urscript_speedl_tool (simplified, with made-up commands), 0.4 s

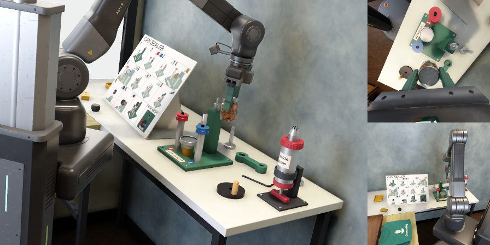R 202 432 1476, -6 100 3, 36 0 93, 52. Base. Camera 642, 5 33 94, 99 -14 0

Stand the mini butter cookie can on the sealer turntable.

speedl(in_tool([0.202, -0.040, -0.017, -0.03, -0.31, -1.78]), a=5)
rq_move(140)
set_base([0.000, 0.000, 0.000])
